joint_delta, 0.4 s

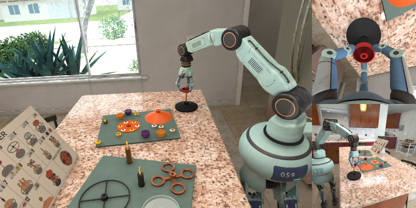R joints 141 48 69 4 67 -2, -495 -396 1047, -1 0 -100, -78 -63 1, 47, tips 0 -32 146, 27 15 146, -28 16 146. Torso joints 302. Base. Camera 880 -532 1590, -91 -4 -42, -2 100 -6

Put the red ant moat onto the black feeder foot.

R499505506500488500485t500515495i481489492m519489492 B500500500
